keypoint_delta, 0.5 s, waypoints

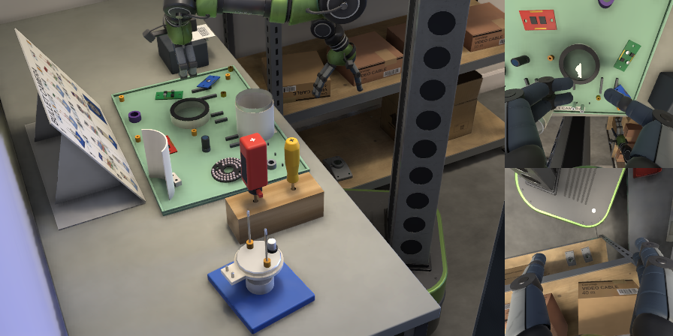R 215 1246 1901, -8 99 -15, -95 -12 -29, 126, tips 0 -75 146, 12 74 147, -12 74 147. L -205 910 1495, 0 100 -1, -31 1 95, 40, tips 0 29 129, 12 -28 131, -12 -28 131. Base. Camera 1902, -3 63 77, 100 4 0

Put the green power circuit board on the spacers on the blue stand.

R500500500i500500500m500500500 L443592579517499505481500499t500500500i500500500m500500500 B500500500
